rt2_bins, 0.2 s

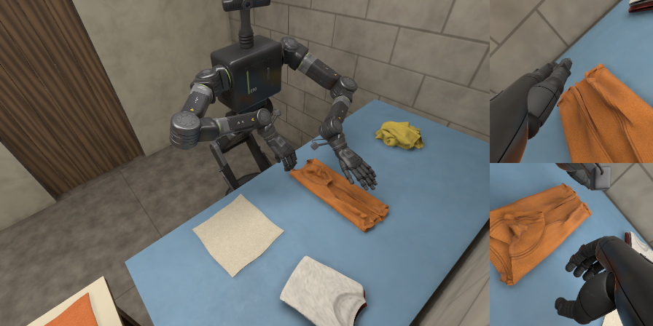R 368 -129 931, 0 0 -100, 97 26 0, 40, tips 15 19 124, 21 74 125, 4 74 125, -12 75 122, -27 77 109. L 584 17 884, 24 -3 -97, -96 13 -24, 30, tips 55 -104 74, 27 -144 97, 5 -154 101, -18 -145 97, -40 -123 85. Base. Camera 945 -699 1712, -61 39 -69, 61 79 -9

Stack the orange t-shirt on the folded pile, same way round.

0 128 128 128 128 128 128 149 128 128 128 128 128 128 128 128 128 128 128 128 128 128 128 113 138 133 128 131 127 176 128 128 128 128 128 128 128 128 128 128 128 128 128 128 128 128 128 128
